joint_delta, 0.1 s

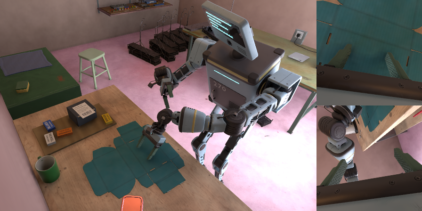R joints 39 32 -4 132 79 -72 69, 441 -139 1033, 40 85 -35, -15 -31 -94, 110. L joints 106 0 -90 54 53 -66 62, 710 -8 925, 58 -1 -82, -1 -100 1, 80. Torso joints 432. Base. Camera 1120 537 1772, -51 -58 -63, -78 63 5

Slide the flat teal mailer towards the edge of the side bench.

L493496499490495508498500
